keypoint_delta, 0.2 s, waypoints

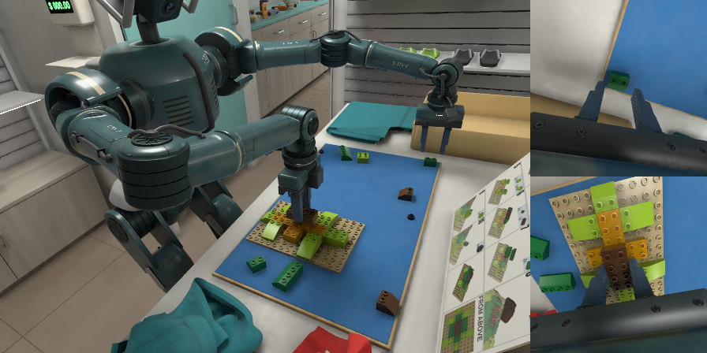R 39 467 592, 0 100 0, 50 0 87, 30. L 427 478 844, 0 100 0, -92 0 40, 39. Base. Camera 543, -5 53 85, 100 9 0

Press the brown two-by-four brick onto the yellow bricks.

R495505504511500528483500475 L500500500 B500500500
